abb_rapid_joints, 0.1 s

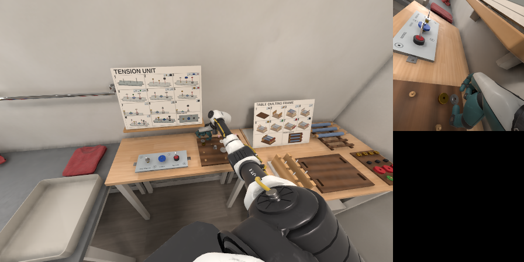R joints 36 36 55 59 -72 -55, 542 -476 833, 0 1 -100, 85 53 1, 21, tips 17 22 107, 17 72 108, 6 43 74, -10 40 66, -22 39 59. Torso joints 375. Base. Head -37 41. Camera 71 -56 1483, 59 -45 -67, -60 -80 1
MoveAbsJ [36.0,35.8,54.9,59.0,-72.3,-55.4], vmax, fine, tool0;
g_MoveTo 21.3;
Set_thumb [16.5,21.5,106.9];
Set_index [16.5,72.2,108.1];
Set_middle [6.3,43.4,74.2];
Set_ring [-9.6,40.3,66.2];
Set_little [-21.6,39.2,59.5];
Set_torso [374.7];
Set_base [0.0,0.0,0.0];
Set_head [-36.8,41.2];

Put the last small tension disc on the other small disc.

MoveAbsJ [39.9,34.5,48.6,57.9,-72.6,-61.1], vmax, fine, tool0;
g_MoveTo 21.4;
Set_thumb [16.5,21.4,106.9];
Set_index [16.1,72.2,108.0];
Set_middle [6.3,43.2,74.1];
Set_ring [-9.6,40.3,65.5];
Set_little [-21.5,39.3,59.5];
Set_base [0.0,0.1,0.0];
